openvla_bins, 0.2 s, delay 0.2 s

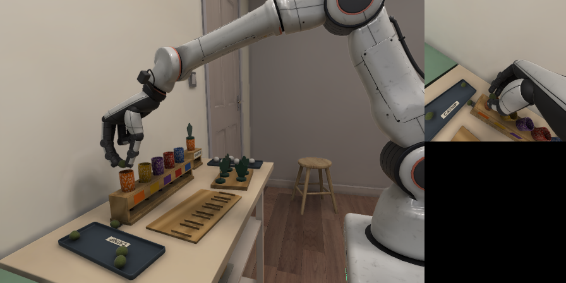R -245 50 667, -4 100 6, -96 -5 28, 16, tips 22 46 177, 33 83 178, 9 84 178, -14 57 90, -30 56 82. Base. Camera 1103, -4 -98 -19

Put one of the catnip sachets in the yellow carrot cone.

137 127 152 136 135 124 25 128 128 128 128 128 128 128 128 128 128 128 128 128 128 128 128 128 128
